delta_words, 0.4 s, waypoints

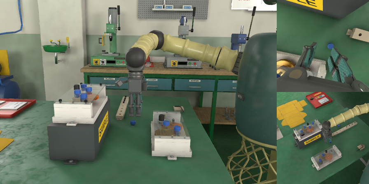R -8 341 1010, 1 100 0, 9 0 100, 46. Base. Camera 1271, 0 25 97, 100 -2 0

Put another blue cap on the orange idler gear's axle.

R left 26 down 17 away 34 cw 1
